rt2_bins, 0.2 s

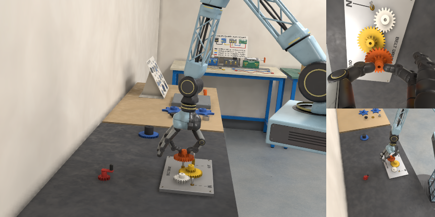R 541 16 952, 4 2 -100, 88 48 4, 18, tips 0 -25 157, 30 95 176, 0 16 159, -30 95 176. Base. Camera -71 1460 1521, 43 -87 -24, -89 -46 6

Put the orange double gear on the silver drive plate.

0 127 128 124 129 125 129 250 128 128 128 128 128 128 128 128 128 128 128 128 128 128 128
